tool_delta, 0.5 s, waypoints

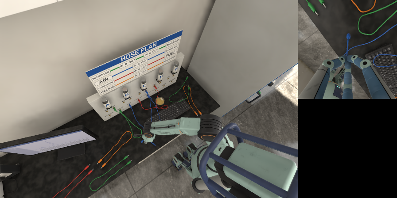R 7 1063 206, -2 100 -4, 47 5 88, 0, tips 0 -7 148, 6 3 148, -4 4 148. Base. Camera 1216, 1 89 46, 100 -1 0

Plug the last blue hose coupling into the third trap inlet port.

R497481503500499482512t500518490i480489487m517488487 B500500500
